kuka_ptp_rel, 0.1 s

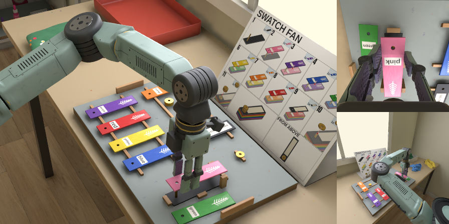R joints 2 108 83 93 68 96 -83, 534 -404 86, -7 2 -100, 25 97 0, 39. Torso joints 553. Base. Camera -49 -916 903, 56 54 -63, 70 -71 1

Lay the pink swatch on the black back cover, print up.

PTP_REL {A1 -0.18, A2 0.42, A3 0.02, A4 0.88, A5 0.68, A6 -0.40, A7 -0.70}
GRIP(29.5)
